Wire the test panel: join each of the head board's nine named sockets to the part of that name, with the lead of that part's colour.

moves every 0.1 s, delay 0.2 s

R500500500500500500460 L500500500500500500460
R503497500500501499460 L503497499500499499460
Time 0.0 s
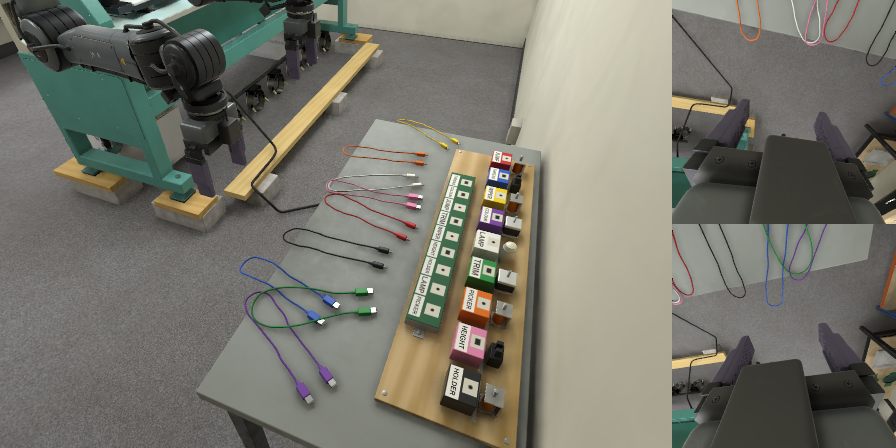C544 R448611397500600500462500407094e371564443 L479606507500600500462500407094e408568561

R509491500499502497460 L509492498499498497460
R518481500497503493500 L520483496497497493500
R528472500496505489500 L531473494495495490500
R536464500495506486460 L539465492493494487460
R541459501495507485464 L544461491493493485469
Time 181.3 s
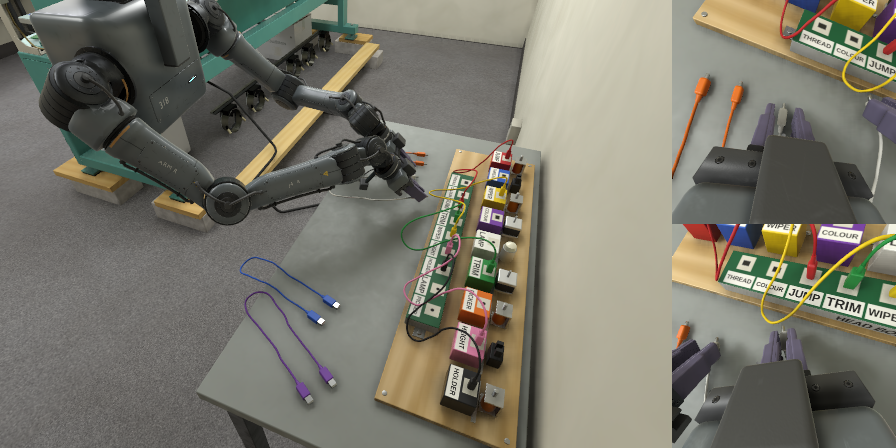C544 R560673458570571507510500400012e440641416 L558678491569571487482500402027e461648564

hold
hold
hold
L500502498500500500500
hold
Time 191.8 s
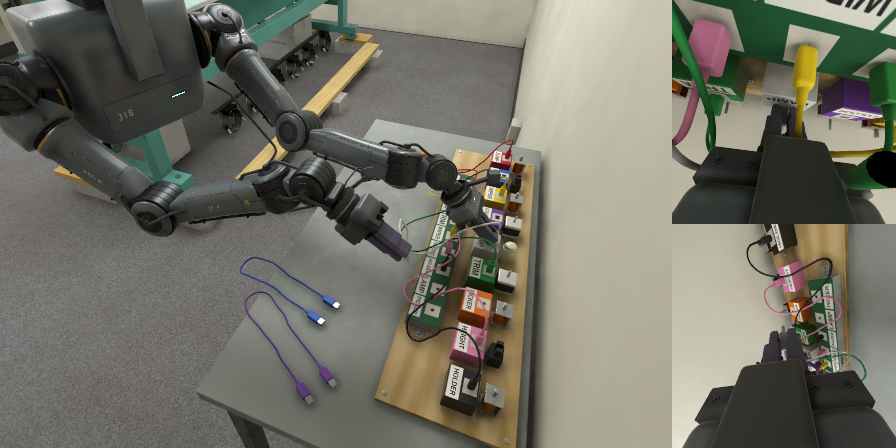C544 R533637373578554469455584532012e406639407 L594667411567569473537500593012e477627465

L495520502502500505500
L496512501502500504500
L498505500501500503500
L499499500500501501500
L500497500
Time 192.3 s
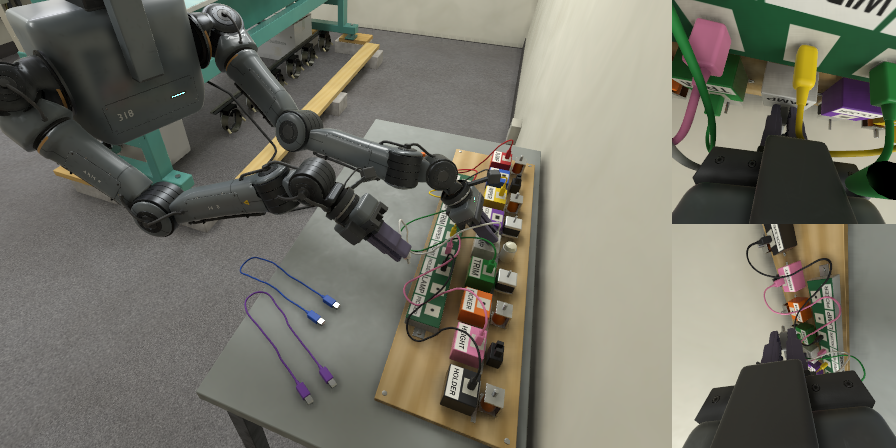C544 R533637373578554468455583532012e406639407 L594667411567570474537500593012e478625465

hold
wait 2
L500497500500500500521
L500498500
hold
hold
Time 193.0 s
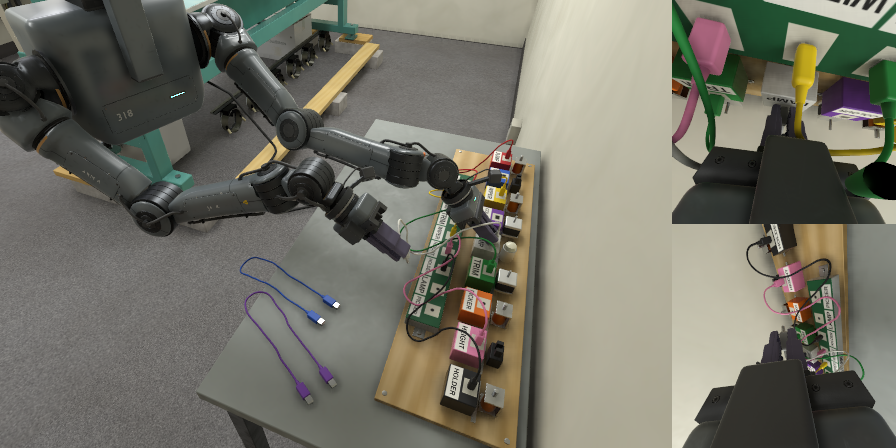C544 R532637373578554469455583532012e406639407 L594667411566570473537500593012e478625465

hold
hold
hold
hold
hold
L500501500
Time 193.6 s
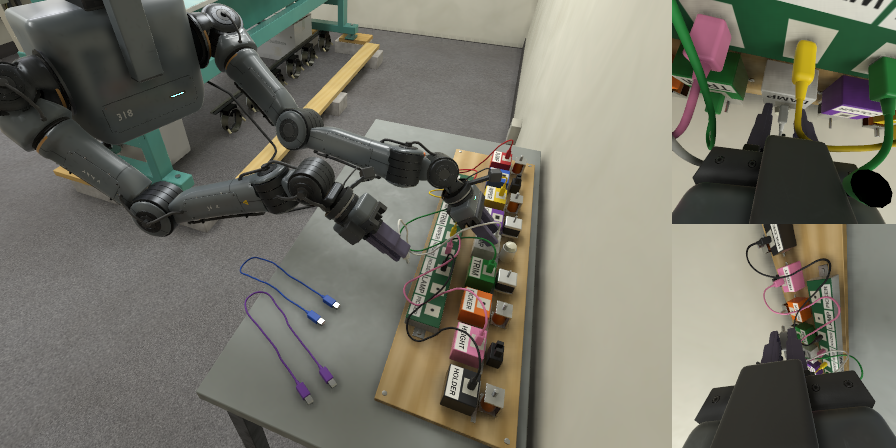C544 R532637373578554469455583532012e406639407 L594666411566570473538500593033e478625465

hold
L500501500
L499501500
L496497501
L492492503
L484485505501501499500
L475479506504505497500
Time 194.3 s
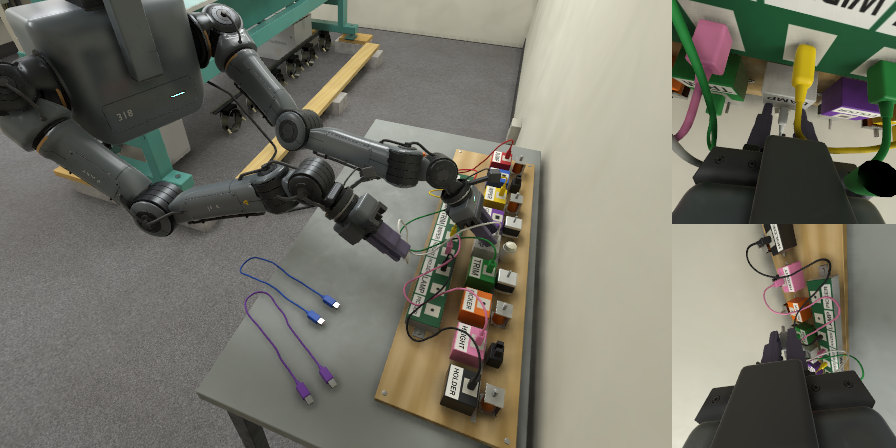C544 R532637373578554469455583532012e406639407 L593665411566570473538500593033e476627464

R499500499500501500500 L465475503508513493500e473532507
R497501498501502500500e498500495 L457473499513522488500e472538515
R493502496504505501500e497501491 L450473495519530482500e471541523
R488503491506508502500e497501492 L444473491523535478500e474541531
R484503488508511502500 L442474489524536475500e478536536
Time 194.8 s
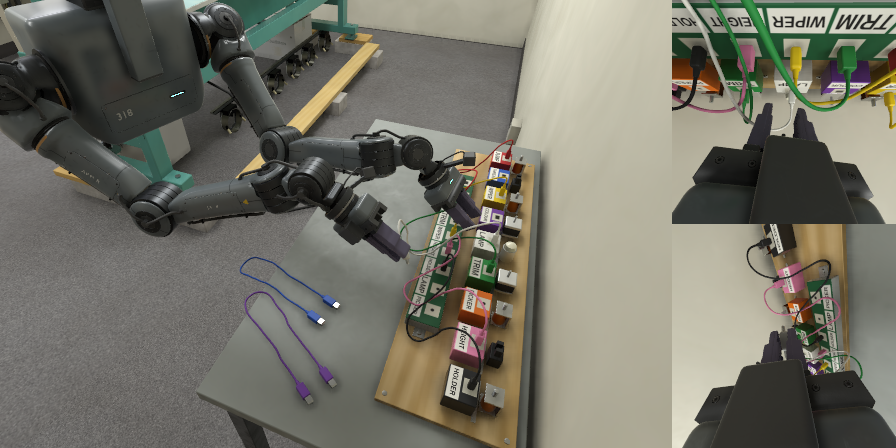C544 R532638372577555467456583535012e406639405 L575652413568565466558479579033e461645470

R482504487509514502500 L443474489523536473500e481530537
R481505486510516502500 L446476490522533473500
R481505486510516502500 L452478491519528475500
R482504487509514502500 L465484492513520481500
R484503489508513501500 L479490495508513488500
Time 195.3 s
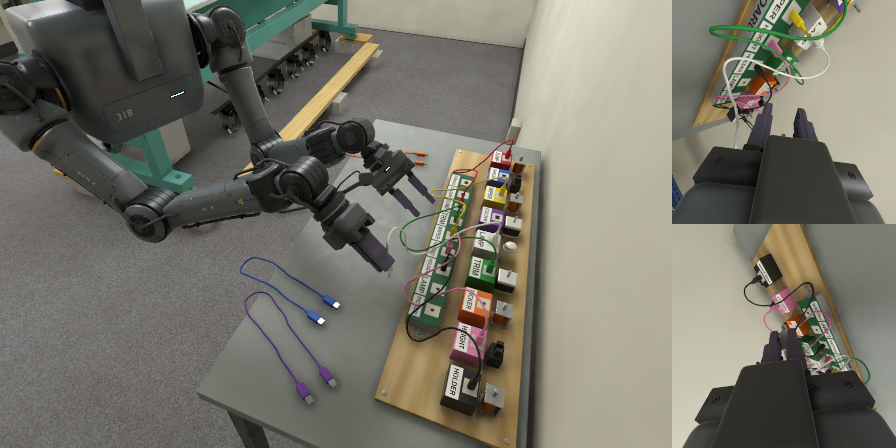C544 R522640365566564460465573558012e405639402 L544638407568550447565425514033e452660489

R489502491506510501500 L490495497504506494500
R493501494504506501500
hold
hold
hold
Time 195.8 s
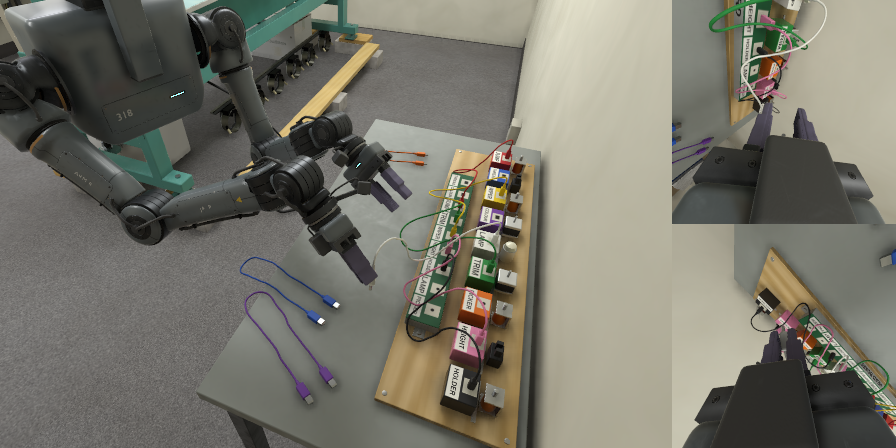C544 R515641360557570456475565572012e404638400 L536634405567545441553415496033e452662493

B499504504
B495516513
B491531524
B488540531
L503500506501501500500 B488539531
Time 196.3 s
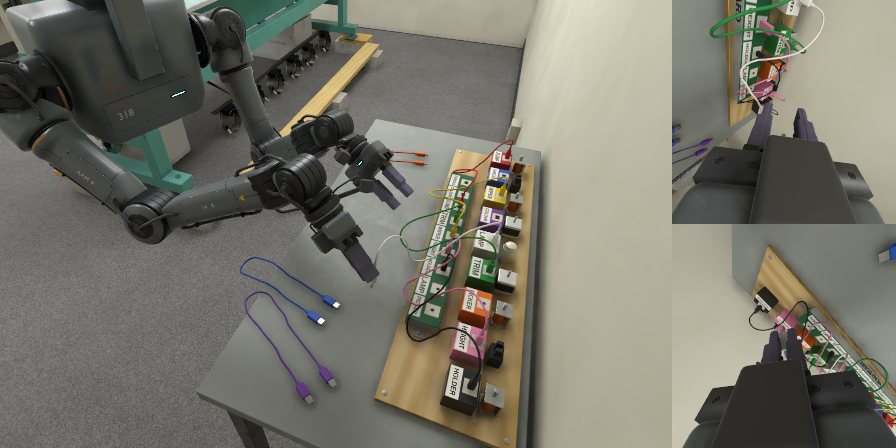C544 R520641367558570458473565571012e411638407 L539634412568545443554416498033e454662502

B491528523
B496513511
B498510508
L499500495 B496521516
B493535527
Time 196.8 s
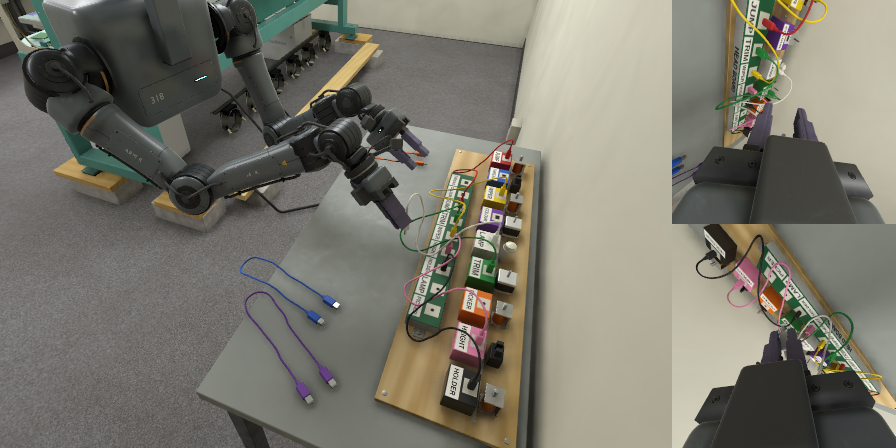C544 R536641396561570463467565569012e422638423 L551634443572546448554416501033e457662520

B492541532
B493536528
B496522517
hold
hold
